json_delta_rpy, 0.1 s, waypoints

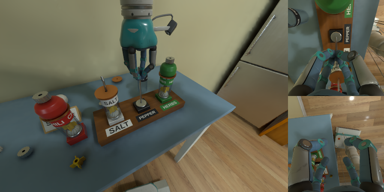R 296 -414 1124, -1 0 -100, -80 59 1, 49, tips 0 -31 123, 32 0 123, 0 31 123, -32 0 123. L 398 -59 988, -1 0 -100, -53 -85 1, 0, tips 0 7 123, 6 0 123, 0 -6 123, -7 0 123. Base. Head -13 42. Camera 158 -18 1127, 73 -16 -67, -22 -98 0

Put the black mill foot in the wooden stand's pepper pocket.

{"right": {"position": {"x": -0.1, "y": -0.3, "z": 0.1}, "thumb": {"thumb_x": 0.0, "thumb_y": -0.1, "thumb_z": 0.0}, "index": {"index_x": 0.3, "index_y": 0.0, "index_z": 0.1}, "middle": {"middle_x": 0.0, "middle_y": 0.3, "middle_z": 0.1}, "ring": {"ring_x": -0.3, "ring_y": 0.0, "ring_z": 0.1}}, "left": {"position": {"x": 0.5, "y": 0.0, "z": 1.0}, "rotation": {"roll": 0.0, "pitch": 0.0, "yaw": -0.7}, "grip": 0.01, "thumb": {"thumb_x": 0.0, "thumb_y": 1.8, "thumb_z": 0.1}, "index": {"index_x": 1.8, "index_y": 0.0, "index_z": 0.1}, "middle": {"middle_x": 0.0, "middle_y": -1.7, "middle_z": 0.2}, "ring": {"ring_x": -1.7, "ring_y": 0.0, "ring_z": 0.1}}, "head": {"pan": 0.0, "tilt": -0.2}}
